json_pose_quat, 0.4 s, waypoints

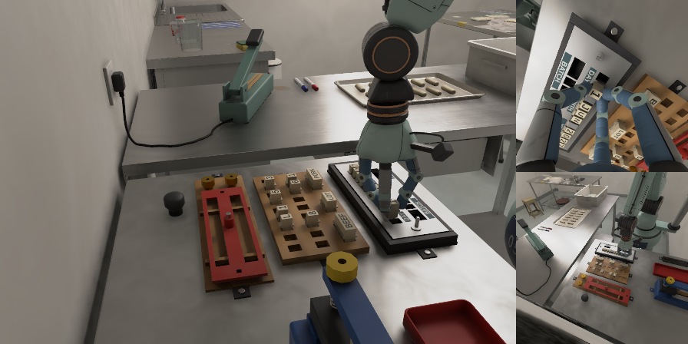R 310 -53 43, -8 4 -100, 99 13 -7, 11, tips 0 -26 149, 7 4 145, -5 4 144. Base. Camera 560 527 420, -6 -89 -46, -100 8 -3
{"arm": {"position": [0.310, -0.053, 0.043], "rotation": [0.043, -0.661, -0.749, 0.012], "gripper": 0.011, "thumb": [0.000, -0.026, 0.149], "index": [0.007, 0.004, 0.145], "middle": [-0.005, 0.004, 0.144]}, "base": [0.000, 0.000, 0.000]}

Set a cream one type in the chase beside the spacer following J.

{"arm": {"position": [0.311, -0.054, 0.033], "rotation": [0.042, -0.661, -0.749, 0.011], "gripper": 0.000, "thumb": [0.000, -0.018, 0.147], "index": [0.003, 0.001, 0.142], "middle": [0.000, -0.001, 0.140]}}
